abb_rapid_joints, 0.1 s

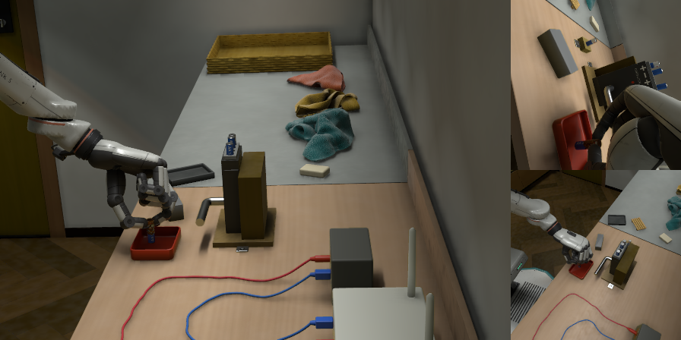R joints -41 2 134 -88 44 63, 510 184 51, 20 -45 -87, 95 32 5, 0, tips 24 50 155, 26 78 157, 9 64 89, -14 61 80, -31 60 72. Torso joints 428. Camera 529 -1362 734, 11 93 -35, 99 -14 -5
MoveAbsJ [-40.5,2.1,133.7,-87.8,44.2,62.6], vmax, fine, tool0;
g_MoveTo 0.1;
Set_thumb [24.0,49.6,154.6];
Set_index [26.1,77.9,156.9];
Set_middle [9.4,64.0,88.9];
Set_ring [-14.2,61.0,79.6];
Set_little [-31.2,59.9,72.4];
Set_torso [427.6];

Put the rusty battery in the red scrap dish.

MoveAbsJ [-40.5,3.5,134.4,-90.5,43.6,66.3], vmax, fine, tool0;
g_MoveTo 0.0;
Set_thumb [27.3,65.6,147.6];
Set_index [29.1,63.6,148.8];
Set_middle [9.4,63.7,89.4];
Set_ring [-14.4,61.4,79.2];
Set_little [-30.6,59.8,72.5];
